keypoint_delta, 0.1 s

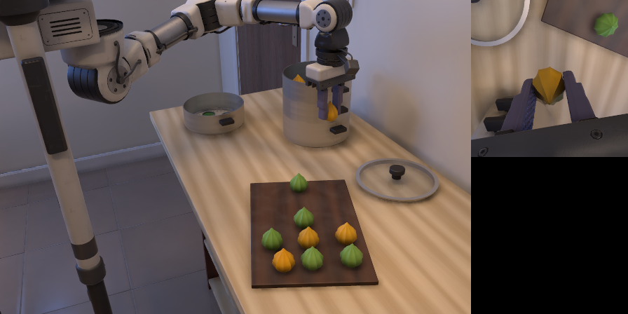R 194 473 1050, 0 100 -1, -84 0 -55, 32. Base. Camera 644, -3 48 87, 100 6 0

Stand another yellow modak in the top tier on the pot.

R507469549498500498503500506 B500500500
